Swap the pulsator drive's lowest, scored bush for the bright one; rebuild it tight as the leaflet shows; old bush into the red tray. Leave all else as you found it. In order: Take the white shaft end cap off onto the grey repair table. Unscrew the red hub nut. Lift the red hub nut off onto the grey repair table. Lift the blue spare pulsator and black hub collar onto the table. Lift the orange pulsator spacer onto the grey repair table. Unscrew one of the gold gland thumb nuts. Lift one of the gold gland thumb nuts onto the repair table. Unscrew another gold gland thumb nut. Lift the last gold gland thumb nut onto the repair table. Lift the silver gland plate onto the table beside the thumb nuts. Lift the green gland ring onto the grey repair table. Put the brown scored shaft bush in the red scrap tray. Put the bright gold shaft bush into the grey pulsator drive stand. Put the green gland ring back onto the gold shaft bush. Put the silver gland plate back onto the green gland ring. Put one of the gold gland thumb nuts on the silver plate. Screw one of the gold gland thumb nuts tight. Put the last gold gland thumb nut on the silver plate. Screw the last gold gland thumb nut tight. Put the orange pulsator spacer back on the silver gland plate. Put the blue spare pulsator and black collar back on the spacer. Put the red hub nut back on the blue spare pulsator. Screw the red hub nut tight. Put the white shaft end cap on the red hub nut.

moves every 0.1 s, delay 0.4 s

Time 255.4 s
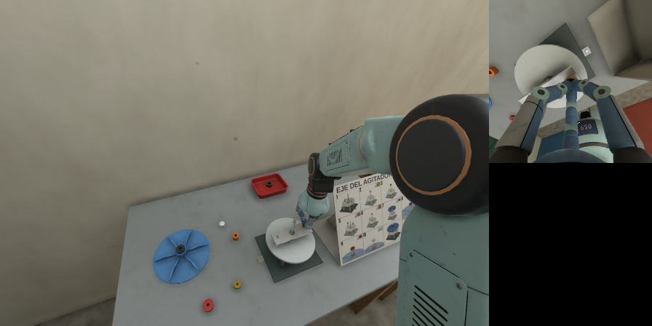C537 R554644350500600500565500424000t500494647i507504647m495505647e552524285

hold
hold
R500500500500477500500
R500500500500453499500
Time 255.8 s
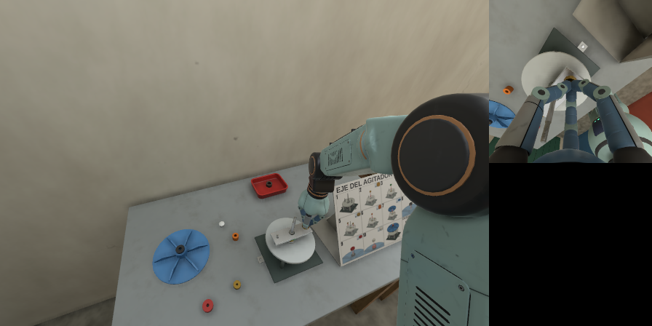C537 R554643350500600500548500412000t500494647i507504647m494505647e552524284

R500500500500444499500
R500500500500443500500t500505498i495497498m505495497
R501501500499444500500
R501501500499443499500t500505497i495497497m505496496
R500500500500443500500t500505497m505496497
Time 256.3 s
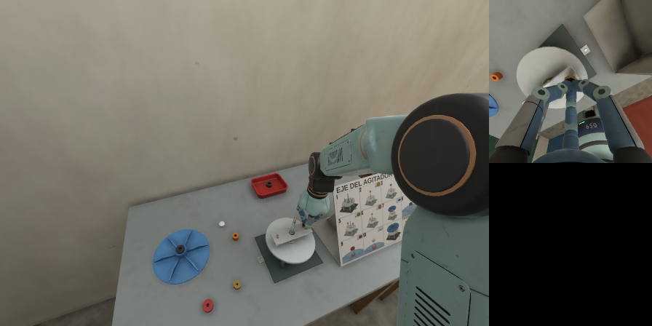C537 R554643350500600500574500433000t500494647i507504647m494505647e552524284

R499500500500443500500
R500500500500444500500m505496497
R500500500500444499500
R500500500500443499500
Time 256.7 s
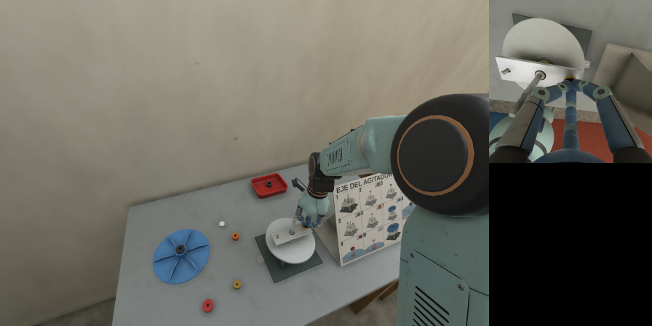C537 R554644350500600500599500511000t500494648i507504647m494505648e552524284

R500500500499443500500t500504498
R500500500499443500500m505497497
R500501500500443499500t500504497
R500501500500443499500
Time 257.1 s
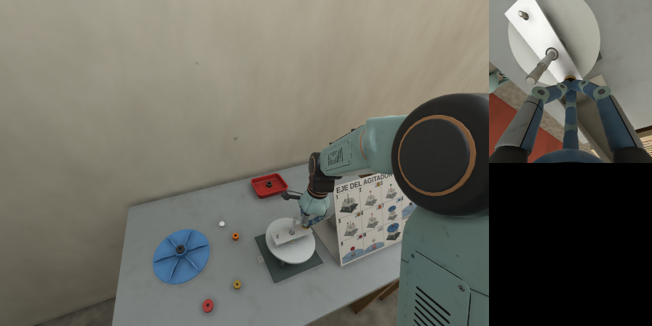C537 R554643350500600500557500582000t500494647i507504647m494505647e552524283

R500500500500443500500
R500500500499444500500
R500500500500444499500
R500500500500443499500
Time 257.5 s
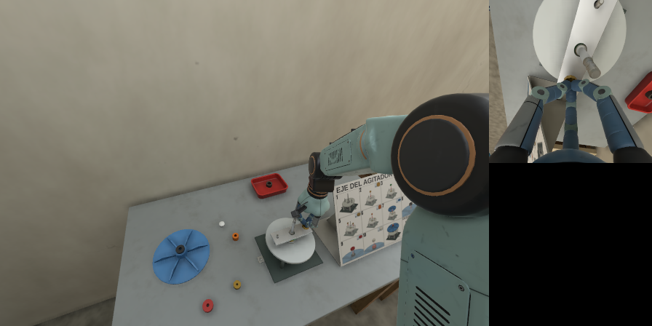C537 R554643350500600500477500597000t500494647i507504647m494505647e552524284

R500500500500444499500t500504498
R500500500500444500500
R500500500499443500500
R500500500500443499500
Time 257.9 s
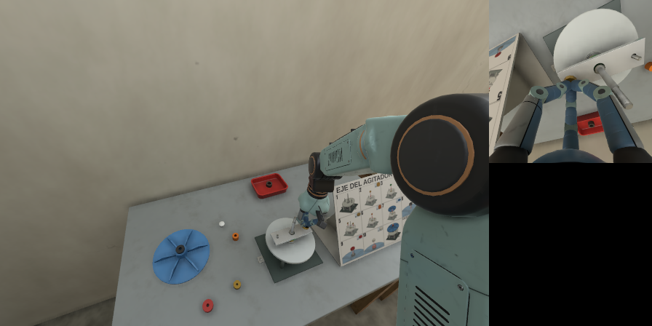C537 R554644350500600500411500546000t500494647i507504647m494505647e552524284

R500501500500451499500
R500505500500491500500
R500508500500533500500
R500508500500553500500i495498498m504497498
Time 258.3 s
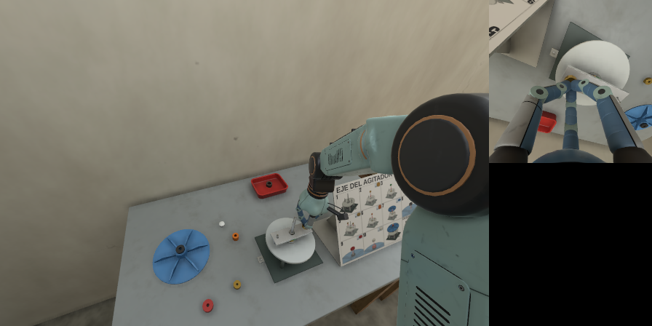C537 R554643350500600500407499464000t500493647i507504647m494505647e552524284

R500508500500557501500t500506497i492496496m507495496
R500508500500558501500t500507497
R500508500500558501500
R500508500500558501500t500508497
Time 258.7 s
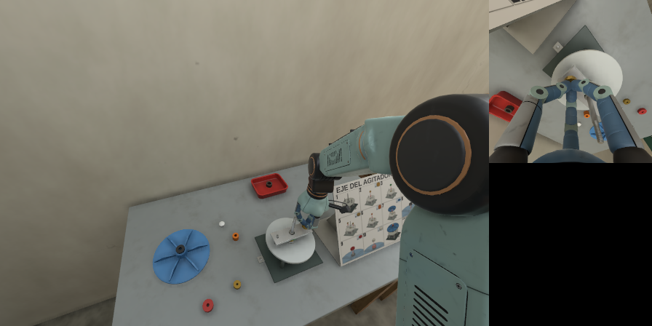C537 R554644350500600500414500448000t500494647i507504646m495505647e552525285

R500508500499557501500m507494496
R499508500499557501500t500508497
R499508500500558501500t500508497i492495496m508493496
R499508500500559500500
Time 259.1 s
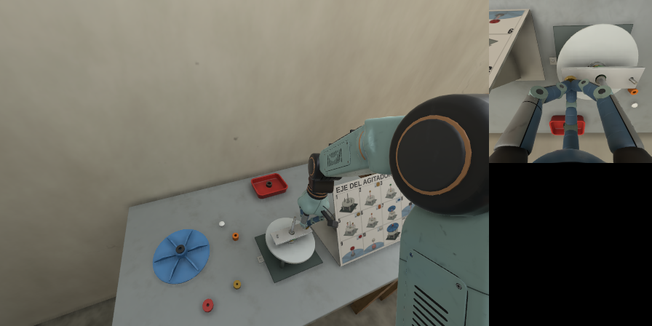C537 R554644351500600501405500530000t500494646i507504646m495505646e552524285

R499508501500558501500
R499508501500558501500
R500508501500558501500
R500508501500558501500
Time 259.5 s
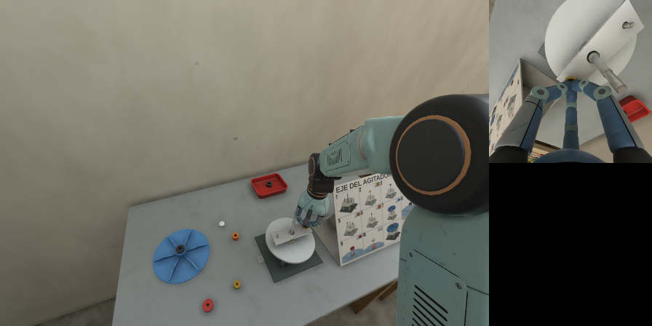C537 R554644350500600500459500591000t500494647i507505647m495505647e552525285

R500508501500557500500
R500508501500558500500
R500508501501558500500
R500508501501558500500
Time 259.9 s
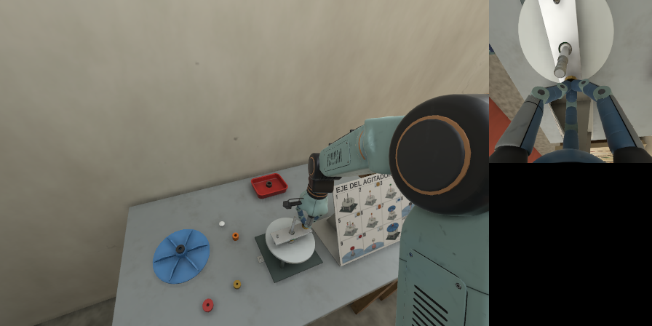C537 R554644350500600500542500591000t500494647i507504647m495505647e552525285

R500508501500558501500
R501508501500558501500
R501508501500558500500
R501508501500558500500
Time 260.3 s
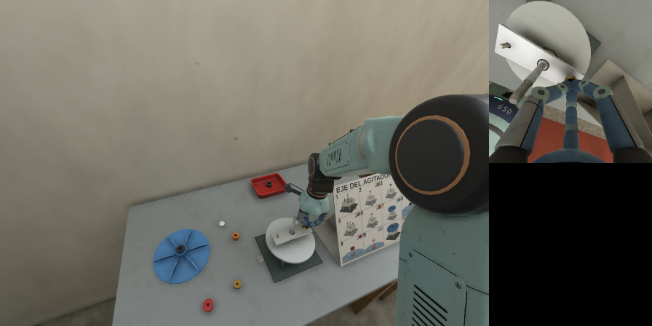C537 R554644350500600500596500529000t500495647i507504647m495505647e552525285

R501507501500554500500
R501503501500534500500
R501499500500513499500
hold
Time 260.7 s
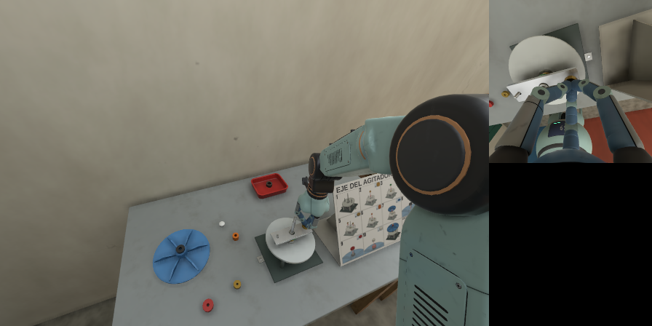C537 R554644350499600500585501447000t500495647i507504647m495505647e552525285

R500499500500501500500t500507496
hold
hold
R500500500500477500500
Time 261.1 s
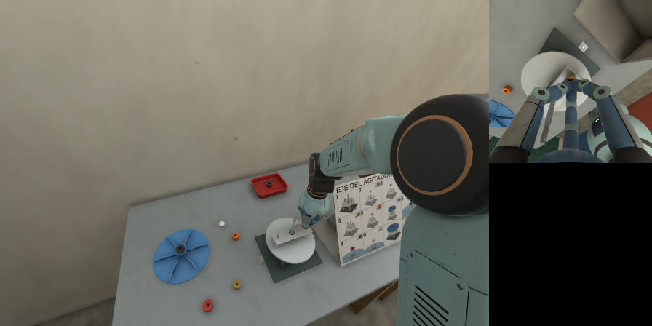C537 R554644350500600500549500413000t500495647i507504647m495505647e552524284

R500500500500453499500
R500500500500445499500
R500501500500444500500t500505497i495497497m505495496
R500501500499444500500
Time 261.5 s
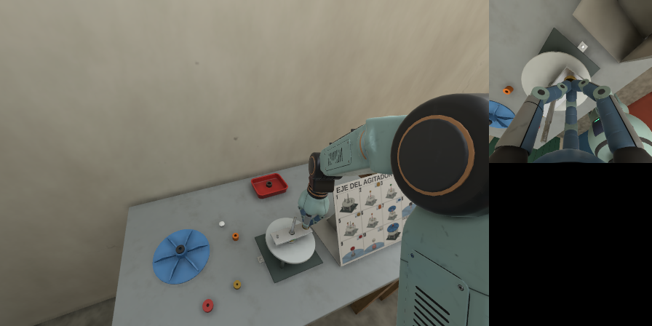C537 R554644350500600500548500412000t500494647i507504647m495505647e552524284

R500500500499444499500m505496496
R500500500500443500500t500505498m505496497
R500500500500443500500
R500500500500443500500
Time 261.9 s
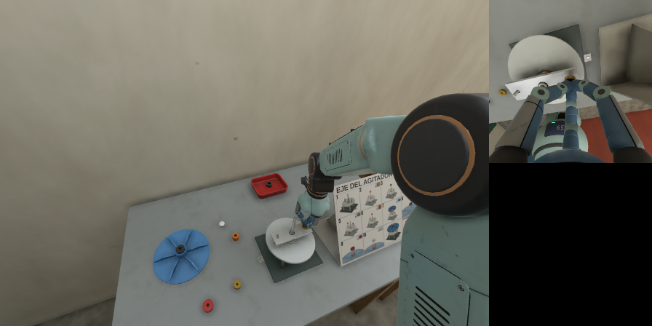C537 R554644350500600500595500470000t500494647i507504647m495505647e552524284

R500500500500443500500m505496497
R500500500500443499500
R500500500500444499500
R500501500499444499500t500504497
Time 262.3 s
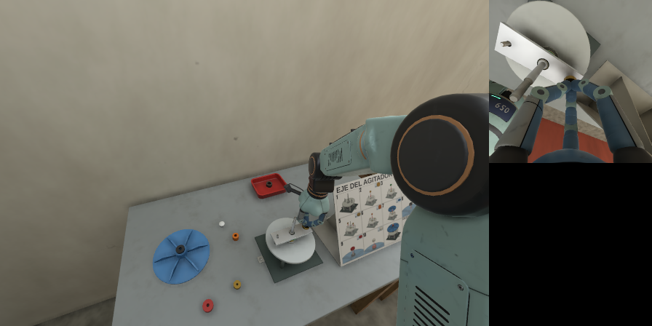C537 R554644350500600500586500551000t500494647i507504647m494505647e552524284

R500501500499443499500i495498497m505497497
R500500500500444500500
R500500500500443500500
R500500500500443499500
